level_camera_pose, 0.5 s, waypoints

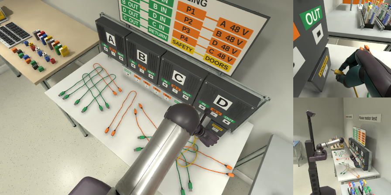R 391 909 367, 40 83 38, 69 0 -72, 2, tips 16 34 125, 16 57 126, 7 45 62, -10 43 56, -22 42 51. Base. Camera 1760, 2 83 56, 100 -3 0
R598727342540583538569500428002t500500500i500500500m500500500r500500500l500500500 B500500500

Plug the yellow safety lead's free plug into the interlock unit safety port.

R600728344531585543580500440000t500510497i501490497l501500500
